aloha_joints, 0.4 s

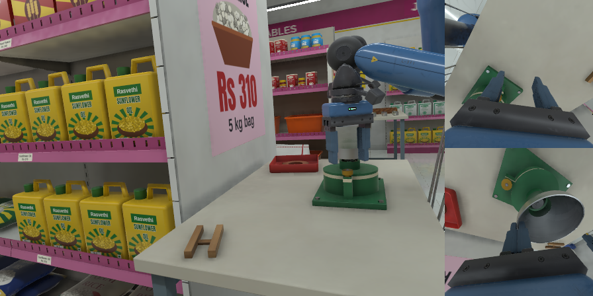R joints -32 -13 134 1 -105 -5, 338 -48 1047, 22 17 -96, -61 79 0, 4. L joints -1 -21 132 0 -110 -60, 294 212 994, 0 0 -100, 87 49 0, 60. Torso joints 830. Base. Camera 246 954 1140, 43 -89 -14, -90 -42 -9
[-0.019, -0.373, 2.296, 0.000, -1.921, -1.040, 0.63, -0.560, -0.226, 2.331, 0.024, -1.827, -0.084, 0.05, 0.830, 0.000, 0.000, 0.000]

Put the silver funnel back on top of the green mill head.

[-0.019, -0.373, 2.296, 0.000, -1.921, -1.040, 0.63, -0.560, -0.246, 2.296, 0.027, -1.772, -0.084, 0.00, 0.830, 0.000, 0.000, 0.000]
